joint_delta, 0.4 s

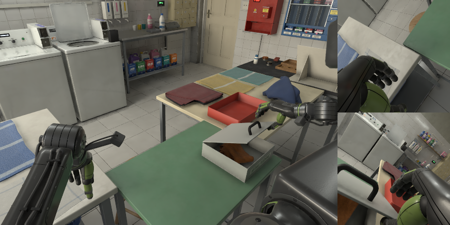R joints 80 97 -89 140 -154 40 -112, 430 -315 993, 47 5 -88, 87 10 48, 49, tips 15 15 124, 21 78 125, 4 79 125, -12 78 121, -28 81 109. L joints 79 81 -65 111 83 -76 19, 439 378 1001, -13 3 -99, -97 18 13, 44, tips 15 -17 125, 21 -76 126, 4 -76 125, -13 -77 122, -28 -78 109. Torso joints 387. Base. Camera -39 409 1468, 75 -44 -49, -51 -86 0

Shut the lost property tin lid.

R574524334494381437546500t500501500i500501500m500500500r500499500l501499500 L519501482499503501500501t500500500m500500500r500500500l500500500 T498 B500500500
